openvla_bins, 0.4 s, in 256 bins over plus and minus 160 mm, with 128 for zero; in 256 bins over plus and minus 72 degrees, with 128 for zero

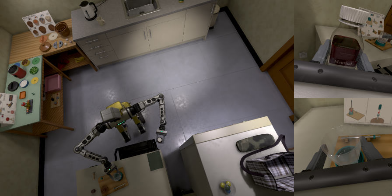R -312 805 1567, 61 79 0, -79 61 -11, 74. L 133 455 1586, -21 93 -32, -97 -15 19, 55. Base. Camera 1795, -13 -35 -93

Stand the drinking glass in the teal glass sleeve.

128 134 142 128 128 128 149 128 128 128 128 128 128 103 128 128 128
